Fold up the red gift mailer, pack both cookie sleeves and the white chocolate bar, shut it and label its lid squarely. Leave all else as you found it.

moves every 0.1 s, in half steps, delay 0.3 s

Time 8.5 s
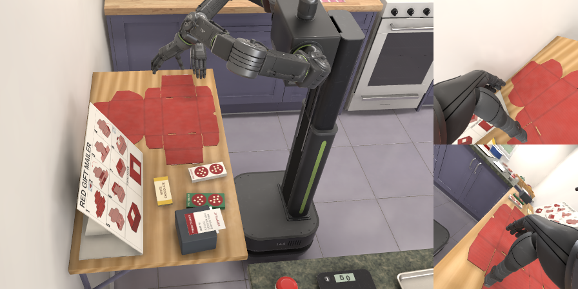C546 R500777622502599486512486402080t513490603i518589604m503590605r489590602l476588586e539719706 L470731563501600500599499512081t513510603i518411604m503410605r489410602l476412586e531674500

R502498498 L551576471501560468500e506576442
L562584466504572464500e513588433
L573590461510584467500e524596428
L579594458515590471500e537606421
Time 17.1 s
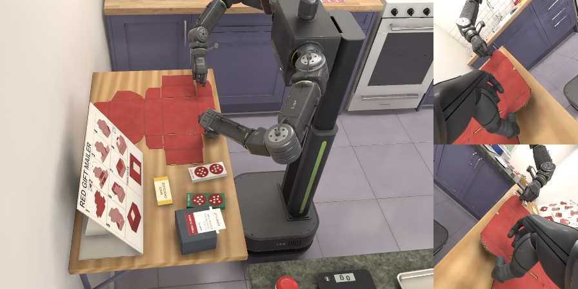C546 R501788614501599487512487402025t514513590i513565591m505536563r492534556l482533550e533724701 L509788545498599513512513402026t514488590i513435591m505463562r492466556l482468550e561724467

R511498439t500500501e462504464 L495496562
R509504439t500499501 L495504562t502501501
R508512443494500499500t500498501 L496512560506500501500t502502501
R508518445486500499500t500497501 L496518556514500501500t502503501
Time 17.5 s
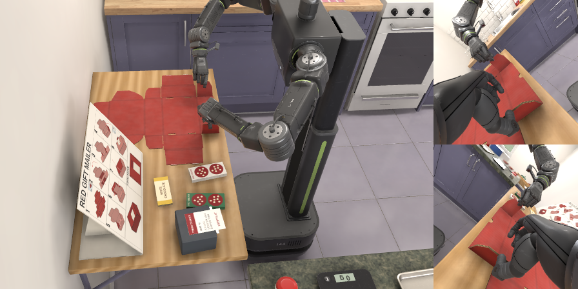C546 R502783606501599487512487402022t514516589i513565591m505536563r492534556l482533550e528724698 L508783553498599513512513402022t513484589i513435591m505463562r492466556l482468550e556724469

R507526454480500498500t499496502 L497528546520500502500t502504501
R506536466476500497500t499494502 L499536532526500503500t502505502
R506550481474500497500t499496501 L500550520528498503500t501503501
R505570490472500497500 L503570510528498505500t500502501
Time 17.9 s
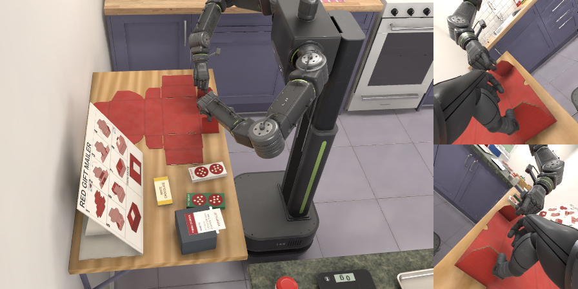C546 R503784597502599485512485402021t514518589i513565591m505536563r492534556l482533550e523725692 L507784562498599515512515402021t514483589i513435591m505463562r492466556l482468550e550726473

R504570496478500498500 L504570504522498504500t499501500e521558512
R504552498 L504552502
R501510506498502500500t500501500 L503508494502500500500t499500500
R500462518510502501500 L504462482490500499500
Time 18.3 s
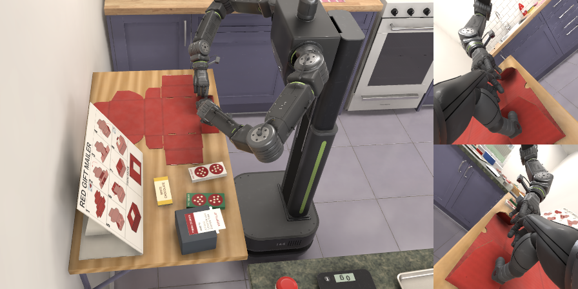C546 R503791592504596472512472405027t513512591i513565591m505536563r492534556l482533550e524733691 L506791566497596528512528405026t516488591i513435591m505463562r492466556l482468550e551734475

R499432532516500502500e491436523 L505434468482500498500t500499500
R498426542520500504500t501500500 L506426458480500498500
R497432550520500504500 L509432451478500498500
R496438552520500502500t501501500 L508438449480500498500t499499500
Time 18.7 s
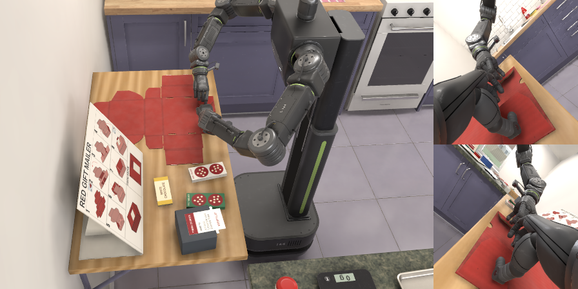C546 R504795592504595468511468406026t513512591i513565591m505536563r492534556l482533550e527737691 L507795566496595532512532406026t515488591i513435591m505463562r492466556l482468550e553736476

R476450552518500502500t500501500 L488450442482500498500t498500500
R444464550514500501500 L458464439486500499500
R414480547512500501500 L428480436490500499500t499500500
R397492543 L409492434492500499500e470494515
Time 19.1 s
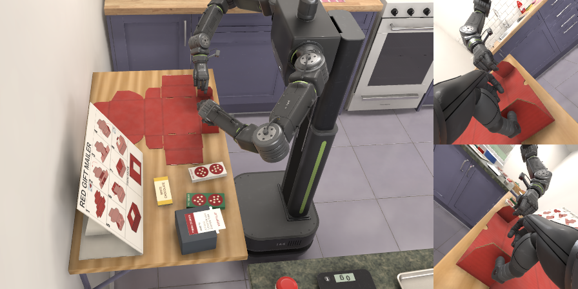C546 R503785599502598478512478403026t514512591i513565591m505536563r492534556l482533550e527726696 L508785559497598522512522403025t515487591i513435591m505463562r492466556l482468550e554727471

R387504538506500501500 L398504437494500499500e459500524
R382514534 L394514440
R378524529 L390524442
R377532525e451522434 L387532446
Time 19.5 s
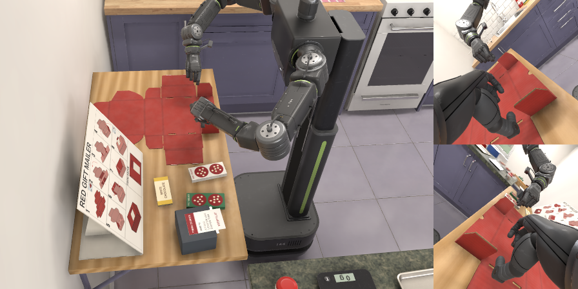C546 R492780607502599485512485402025t513513591i513565591m505536563r492534556l482533550e526723696 L499780549498599515512516402025t513487591i513435591m505463562r492466556l482468550e554724471

R377540521e446526422 L385542449
R377548519e444528407 L384548453
R382556514 L388556458
R387566508 L393566466
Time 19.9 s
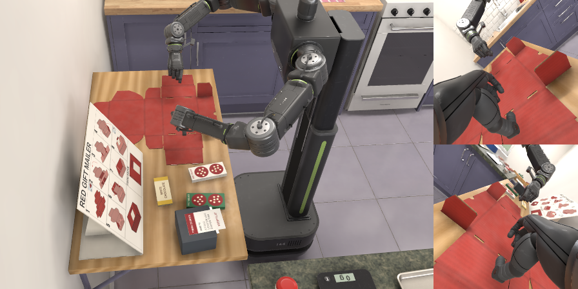C546 R474783612502599486512486402025t513513591i513565591m505536563r492534556l482533550e521726689 L482783540498599514512514402025t513487591i513435591m505463562r492466556l482468550e546726476

R413558503 L418560477
R450542501 L451540489
R480520500
hold
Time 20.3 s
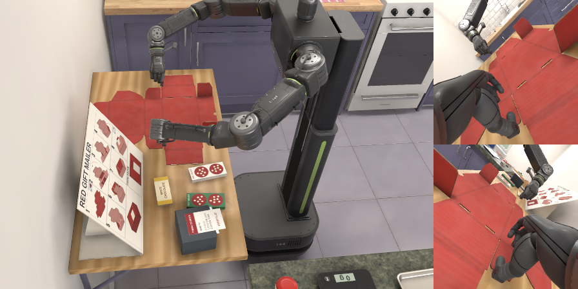C546 R455791614502599486512486402025t513513591i513565591m505536563r492534556l482533550e512731674 L464791533499599514512514402025t513487591i513435591m505463562r492466556l482468550e535732488

hold
hold
R502502498 L502504500
R502514498 L502514502
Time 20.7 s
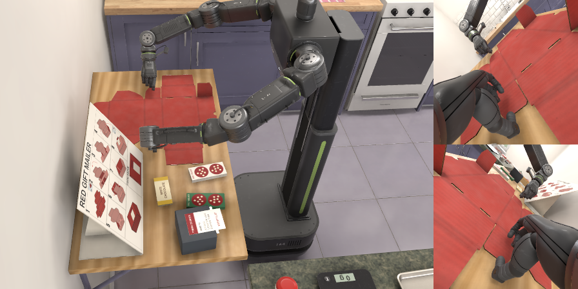C546 R448796614502599486512486402025t513513591i513565591m505536563r492534556l482533550e509734665 L458796531498599514512514402025t513487591i513435591m505463562r492466556l482468550e529734497

R504524496 L502524504500502500500
R507522495 L503522508
R507514491 L503514512
R507506489 L503504512
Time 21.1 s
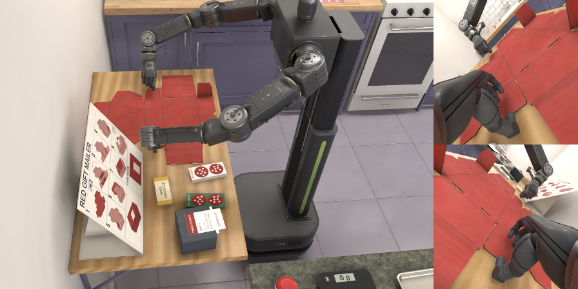C546 R448797614502599486512486402025t513513591i513565591m505536563r492534556l482533550e509734664 L458797531498599514512514402025t513487591i513435591m505463562r492466556l482468550e529735498

R505500487 L502500514
R505494490 L503494510
R505490494 L503490506
R504484496 L504484504
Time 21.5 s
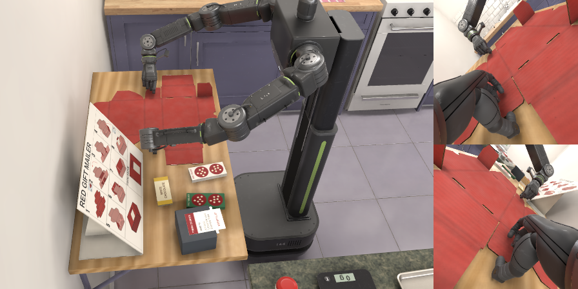C546 R448800613501599486512486402025t513513591i513565591m505536563r492534556l482533550e509736662 L458800533498599514512514402025t513487591i513435591m505463562r492466556l482468550e528736500

R504478496500500500500t500501499 L504480504
R505474494t500502499 L503474506500500500500
R505468492 L503468508t500498499
R505464487t500502499 L501462512
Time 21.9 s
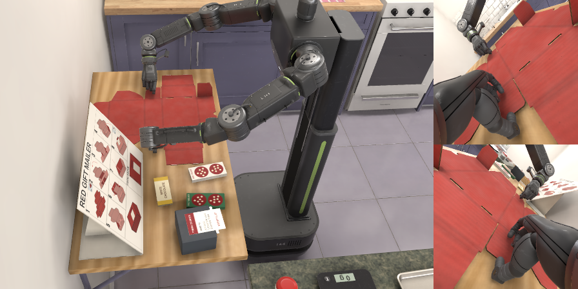C546 R448799612501599486512486402026t513512591i513565591m505536563r492534556l482533550e509735663 L457799534498599514511514402026t513488591i513435591m505463562r492466556l482468550e528736500

R506460483 L500460518e494476495
R507456477t500503498 L501458524t500497499
R507456471 L501456530
R508458463t499504498e489478493 L500458538
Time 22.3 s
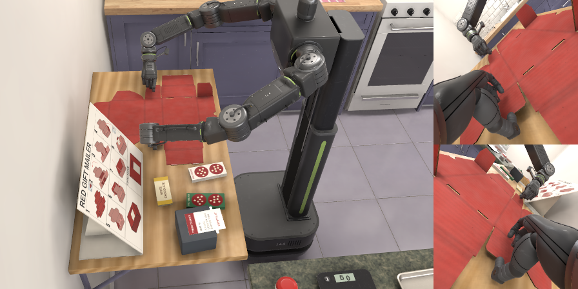C546 R448795612501599487511487402026t514512591i513565591m505536563r492534556l482533550e509734664 L457795534498599514512514402026t514488591i513435591m505463562r492466556l482468550e529734498

R509462455 L497462546t500496498
R510468449 L496468552
R510476443t500502500 L496474558
R508484441t501501500 L496484560t501498499
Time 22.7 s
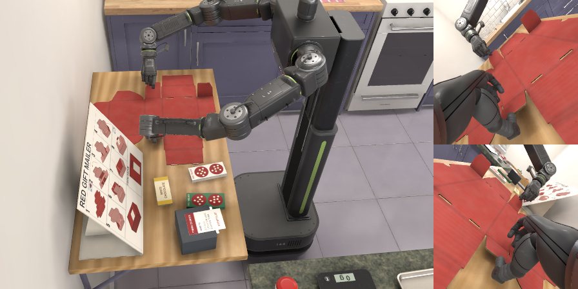C546 R449789608501599487511487402025t514513590i513565591m505536563r492534556l482533550e508731666 L457789538498599513512513402027t513488591i513435591m505463562r492466556l482468550e528730496

R509492439 L495492562t502499500
R509500439t501499501 L495500562t502500501
R511508439498500500500t502498501 L496508560t502502501
R510514443492500499500t501497501 L496514558508500501500
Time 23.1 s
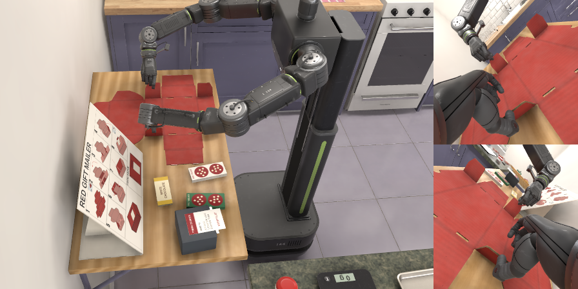C546 R450784601501599487512487402023t513516589i513565591m505536563r492534556l482533550e507728664 L456784545498599513512513402023t513484589i513435591m505463562r492466556l482468550e527728498

R510522447484500498500 L496522554516500502500t501504501
R508530461478500498500t500496501 L500530542522500502500t501505502
R507544473474500497500t501495501 L501542528526500503500t501505502
R505558487472500497500t501497501 L502558516528500503500
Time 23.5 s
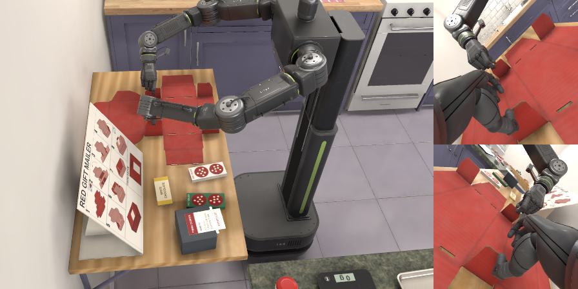C546 R451783591501599486512486402022t514517589i513565591m505536563r492534556l482533550e506729659 L455784554498599514511514402021t514483589i513435591m505463562r492466556l482468550e525729502

R505572492474500497500 L503572506526500503500t499501500
R504564498480500498500 L504564502520498502500
R504538500490500499500 L504538498510498501500t499500500
R503488510502500500500e495486508 L505488490498498502500e497486488
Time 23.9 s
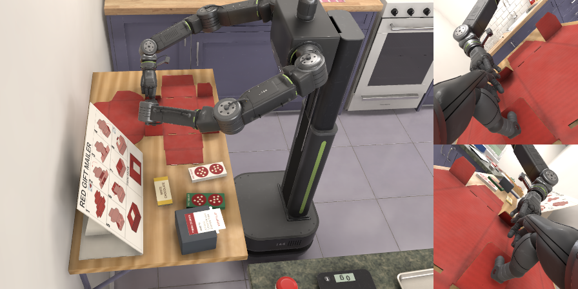C546 R451789586503597474511474404026t515512590i513565591m505536563r492534556l482533550e507735655 L454789560497597526511526404026t515488591i513435591m505463562r492466556l482468550e525735506

R502446522514500501500t500501500 L506446479486500500500e499458458
R500426536520500502500 L508426465480500498500t501500500
R499426546522500502500 L511426455478500498500
R498434552520500502500t498501500 L511434449480500498500t500499500
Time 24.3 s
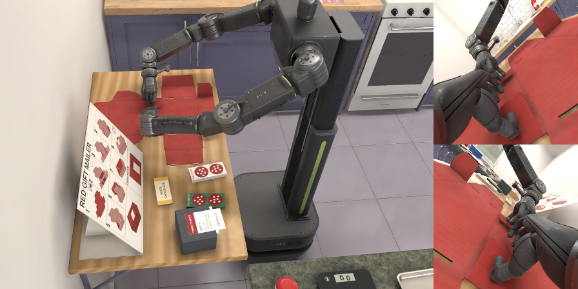C546 R451796586504594467511467406026t515512591i513565591m505536563r492534556l482533550e508740651 L454796560497594533511533406026t514488591i513435591m505463562r492466556l482468550e525740511

R502442559520502502500 L514440443482498498500t499499500
R518452578516510502500 L536452427484490496500
R540464601512520501500 L562464412488482497500e563464396
R560476617508528501500e559468641 L585476400490474497500
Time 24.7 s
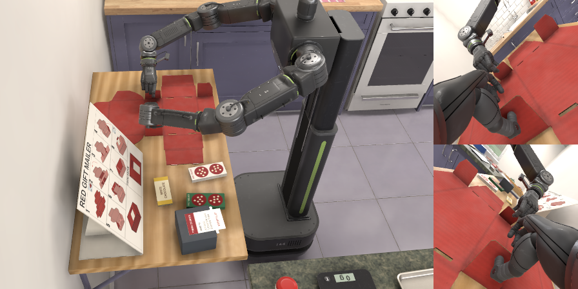C546 R451786592503597477512477403026t515513591i513565591m505536563r492534556l482533550e507732660 L455786554497597523511523403026t514487591i513435591m505463562r492466556l482468550e526732502

R573486623506530501500 L599488398494470497500
R578500617504530498500 L603502402496470498500
R579516611502528498500 L602516410498472498500
R578532603500528498500 L599530416500472498500
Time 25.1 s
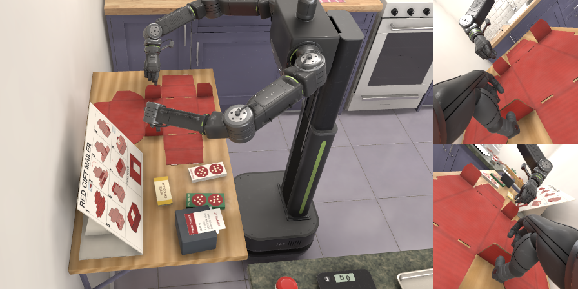C546 R454780606500599485504485401025t513513591i513565591m505536563r492534556l482533550e511726676 L461780541497599515519515403025t513487591i513435591m505463562r492466556l482468550e534726487

R576540599500526498500 L597540422500474500500
R577548591500526498500 L594548430500474500500
R574554582500526498500 L589556435500474500500
R565566571500524500500 L578566446500476498500
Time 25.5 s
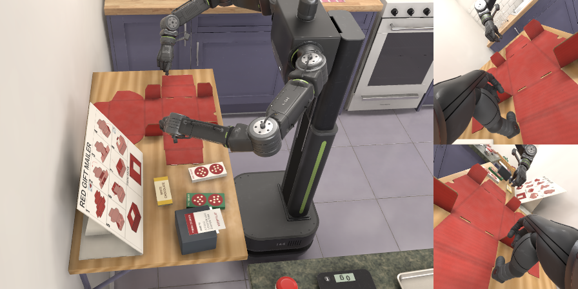C546 R465781623498599486489486402025t513513591i513565591m505536563r492534556l482533550e525723694 L477781527495599513534514407025t513487591i513435591m505463562r492466556l482468550e551724472

R552570556500522500500 L565570457500478498500
R534556538 L543556472e531502491
L524534484500492500500
R509514509
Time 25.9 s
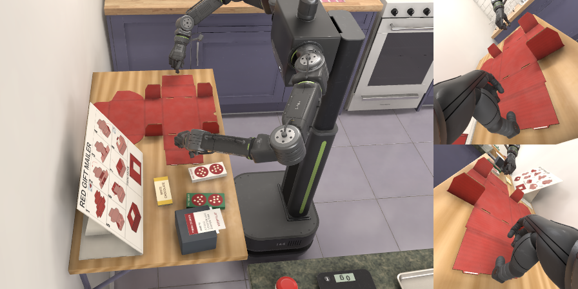C546 R476789636496599487475486404025t513513591i513565591m505536563r492534556l482533550e538723705 L490789517493599512546514413025t513487591i513435591m505463562r492466556l482468550e566723465

hold
hold
hold
R480496498 L478496496
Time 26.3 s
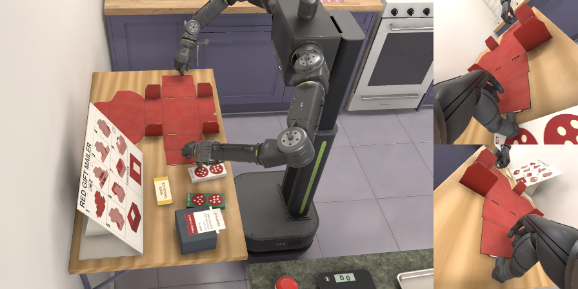C546 R480796641496599487469486406025t513513591i513565591m505536563r492534556l482533550e542724707 L495796513493599512552514416025t513487591i513435591m505463562r492466556l482468550e570724464

R454494495e468504480 L454494493
R424494492e446512464 L425492490
R409496488 L409496488
R409498488 L411498490
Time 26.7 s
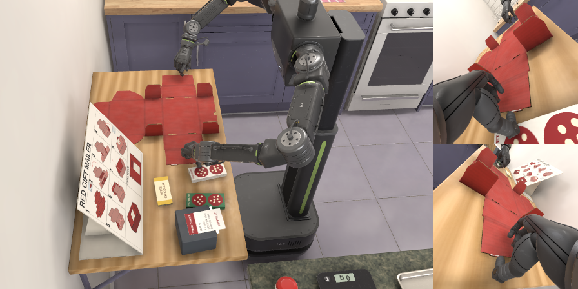C546 R479796641496599487469486406025t513513591i513565591m505536563r492534556l482533550e542724707 L494796513493599512552514416025t513487591i513435591m505463562r492466556l482468550e570724464

R423500488 L422502494
R447504492 L446504496
R470508495 L470508499
R486516497 L486516502
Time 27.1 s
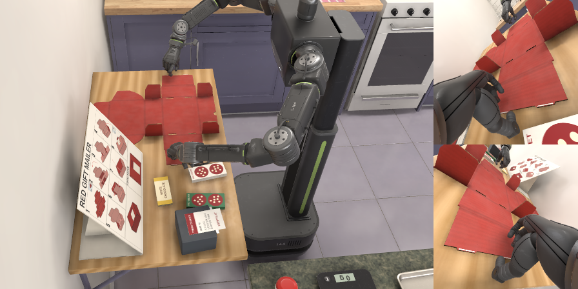C546 R466796639496599487469486406025t513513591i513565591m505536563r492534556l482533550e533726701 L481796511493599512552514416025t513487591i513435591m505463562r492466556l482468550e561727468

R497522494 L495522506
R501520490 L499520510
R503512488 L499512510
R503504486 L501504512
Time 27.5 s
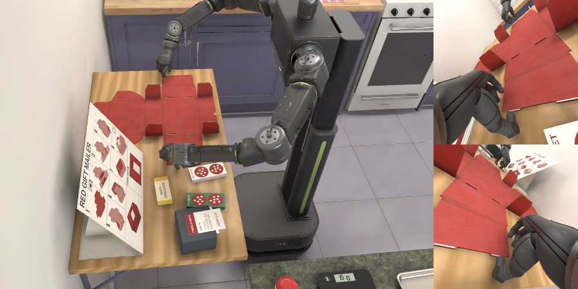C546 R461798638496599487469486406025t513513591i513565591m505536563r492534556l482533550e529729697 L475798511493599512552514416025t513487591i513435591m505463562r492466556l482468550e556730471

R503500488 L501500512
R503494490 L503494510e494492501
R503490494 L501490508
R503482494 L501482506
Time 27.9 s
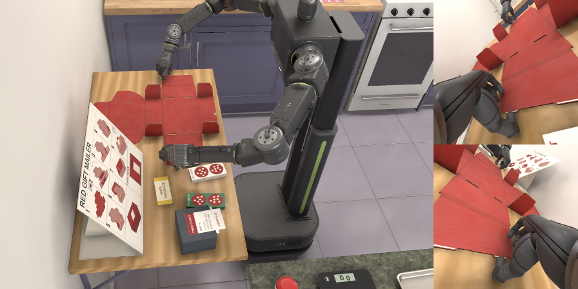C546 R461800637496599487469486406025t513513591i513565591m505536563r492534556l482533550e528730696 L475800512493599512552514416025t513487591i513435591m505463562r492466556l482468550e555731472

R503474494t502502499 L501472506
R505464490t502503498 L501462510t502498499
R505456487 L500456514t502497498
R507448477t503504498 L499448524
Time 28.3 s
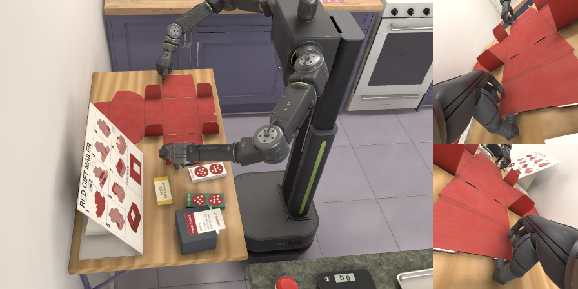C546 R460799636496599487469487406027t512511592i513565591m505536563r492534556l482533550e528730696 L475799513493599511552514416027t512489591i513435591m505463562r492466556l482468550e554730472

R506444466t504504498e490468501 L498444534t503496498
R507444454e486470497 L497444546t505496498
R508446443t505504498 L496448558
R509454435 L495454566t505496498
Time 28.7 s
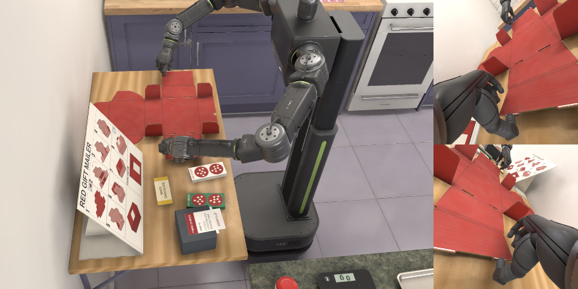C546 R461792635495599487469487406027t511512591i513565591m505536563r492534556l482533550e528727697 L474792514493599511552513416027t511489591i513435591m505463562r492466556l482468550e555727471

R509462437 L495462566t505497499
R508470461t504502499 L500470542
R511470493t503500500 L509470511t504500500
R529462533t499498501 L535462476t499502501
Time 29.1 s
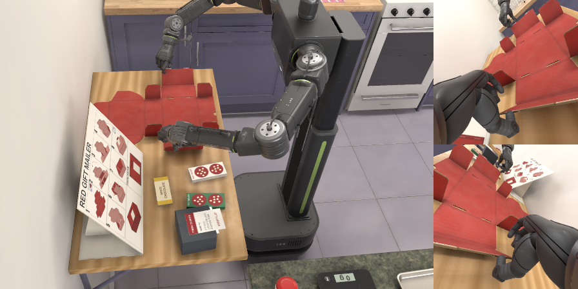C546 R462784627495599488469487406023t514515589i513565591m505536563r492534556l482533550e526722696 L474784522493599511552513416023t513485589i513435591m505463562r492466556l482468550e553723471

R546456555t498497502 L557456456t497502501
R545464551t497498501 L555464460t496502501
R531476533 L537476474
Rt498500500
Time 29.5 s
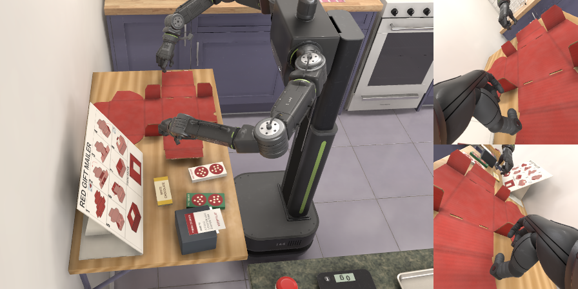C546 R463779626496599487469487406023t516515589i513565591m505536563r492534556l482533550e527720697 L475779524493599511552514416023t517485590i513435591m505463562r492466556l482468550e554721470

hold
hold
L504500500
hold
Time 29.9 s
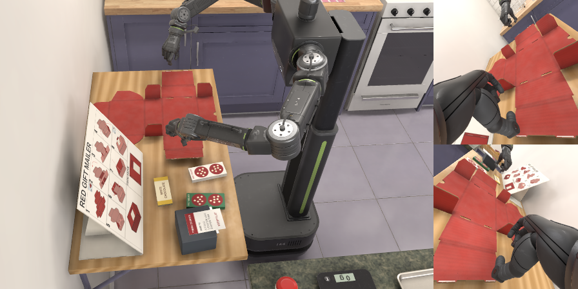C546 R468775631495599487469486406025t513513590i513565591m505536563r492534556l482533550e533718702 L481775519492599512552514416025t513487590i513435591m505463562r492466556l482468550e561719466

hold
hold
R502500500
hold
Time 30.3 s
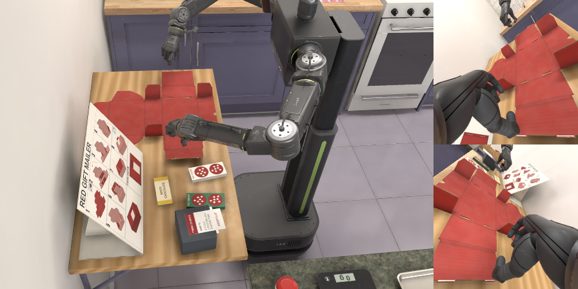C546 R468775631496599487469486406025t513514590i513565591m505536563r492534556l482533550e533718703 L481775519493599512552514416025t513487590i513435591m505463562r492466556l482468550e561719466

hold
R504498500
hold
hold
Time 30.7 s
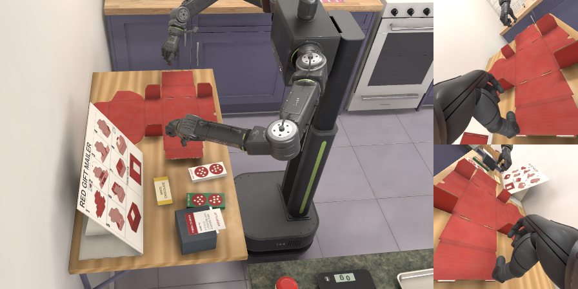C546 R468776631496599487469486406025t513514590i513565591m505536563r492534556l482533550e533718703 L481776519493599512552514416025t513487590i513435591m505463562r492466556l482468550e561719466

hold
Lt500501501i500499502m500500501
Lt500504507i500494508m500499510r500501504l501500501
Lt501511512i501485512m499490527r499499521l501502512
L502498500t500519512i503481511m498465539r497478542l499491532
Lt501519506i504486505m499454532r498452542l495465539
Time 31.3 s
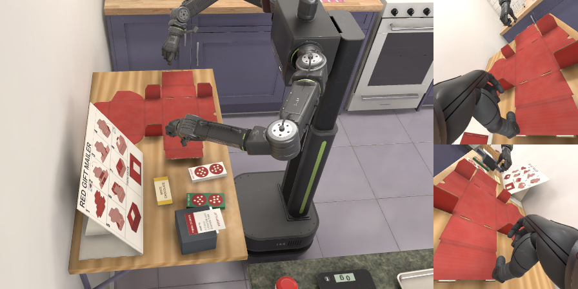C546 R468775631496599487469486406025t513514590i513565591m505536563r492534556l482533550e533718703 L481776519493599512552514416026t513487591i513434593m505464563r492466556l482468550e561719466

Lt500513501m500462515r499451525l493447524
Lt499506499i502497499m500476502r500467506
Li501496499m500489500r500485498l499477495
Lm500494500r500491498l501492497
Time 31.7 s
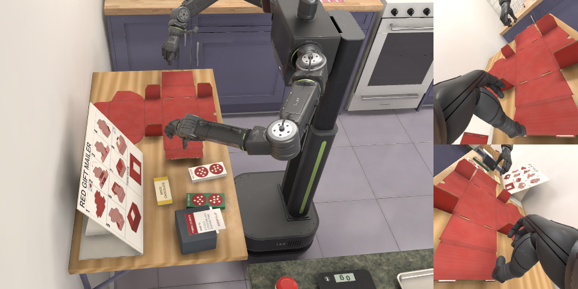C546 R468775631496599487469486406025t513514590i513565591m505536563r492534556l482533550e533718703 L481776519493599512552514416074t514507604i516414605m503427605r489437602l479450589e561719466

Ri500501501 Lr500494499
Rt501497505i500505506m500500506r500499502l501499501 Ll500498499
Rt501490512i501513512m499507524r500499515l501497509 Ll499498499
Rt501482513i502519511m498531539r498517539l500504528
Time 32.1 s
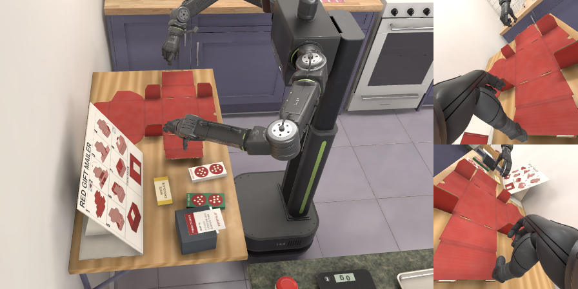C546 R468775631496599487469486406025t513514590i513565591m505536563r492534556l482533550e533718703 L481776519493599512552514416081t513510603i518412604m504411606r489412602l477415587e561719466

Rt501480508i503515507m498551534r497542544l496529539
Ri504507502m499546518r497552529l492553528
Rt499494499i503503500r500540509l494547510
Rt498497499i502502499m500509499l498527497
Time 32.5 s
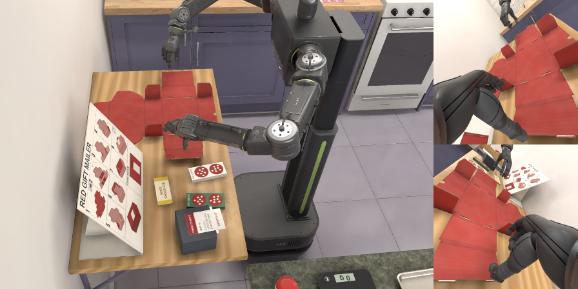C546 R468775631496599487469486406055t514500603i514583604m504552596r491538585l483532569e533718703 L481776519493599512552514416081t513511603i518411604m504411606r489410602l476413586e561719466

Rr501509498l501510496
Rr500505499l500506497
Ri500501500
Rl500502499
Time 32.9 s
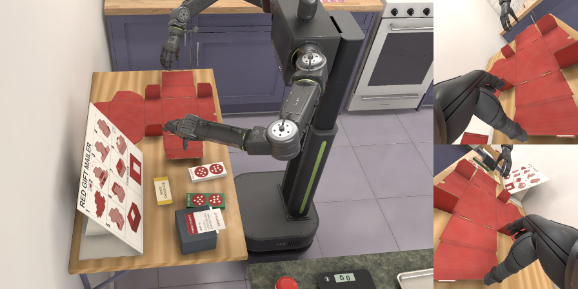C546 R468775631496599487469486406080t513490603i518588604m503589605r490586603l476583588e533718703 L481776519493599512552514416081t513511603i518411604m504411606r489410602l476413586e561719466

hold
hold
hold
hold
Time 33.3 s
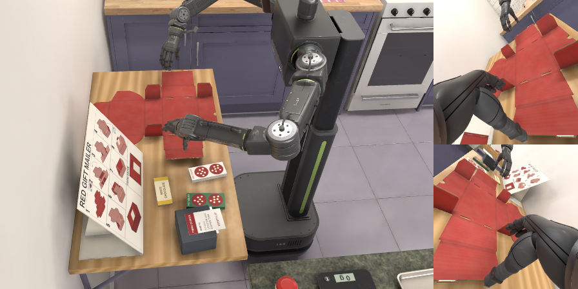C546 R468775631496599487469486406080t513489603i518589604m503589605r490590602l476588586e533718703 L481776519493599512552514416081t513511603i518411604m504411606r489410602l476413586e561719466

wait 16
R511492471502500498500 L507500495506508503500t500491502i500504501m500504500r500504500l501503502
R519486438506498499500e470490479 L513500489513514505500t500490502i500509501m500509500r500510500l501507504
R527478400508494497500e452484463 L518502484519520508500t500491501i500513501m500511500r500512500l501509504e515512496
R533474377510492497500e437478449 L520502482521522508500t500495500i500510500m500511500r500511500l500508504
R537472363512492497500 L520502480523524509500t500497500i500504500m500504500r500505500l500502501
R537474359512492497500 L520504482523524509500t500496500i500502500m500504500r500503500l500502501
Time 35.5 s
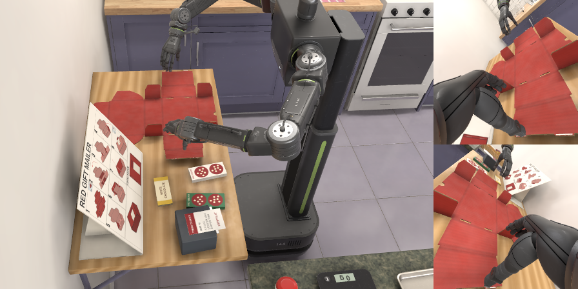C546 R469775627496599489469488406080t513489603i518589604m503589605r490590602l476588586e532718702 L482776519492599515548517414073t513503605i517418606m504417606r490417602l477417588e562719466

R537484359510492497500 L520504484523526509500t500496500m500501500
R537498359510492497500 L520506486523524509500t500488500i500506500m500503499
R533524365e430504398 L520510486523524509500t499500500i500499500m499500500
R528548372506496499500 L519516488521524508500t500492500i500504500m500503500
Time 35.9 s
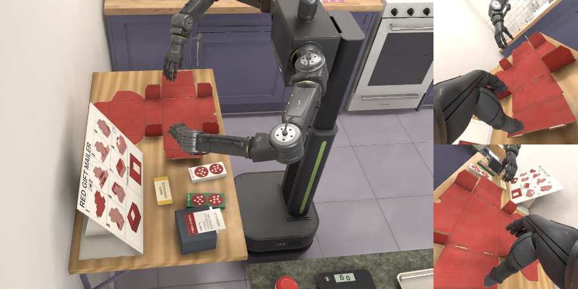C546 R474771607499600495473495404080t513489603i518589604m503589605r490590602l476588586e522714694 L484776516491596528536529412060t513498605i517425606m504424606r490425602l477422591e564722465

R522574384 L519526490521522508500t500504500i500498500m500500501
R519594399 L517536494519522506500
R514612425 L514544500515518506500m500499500
R509618451 L512548503512514503500
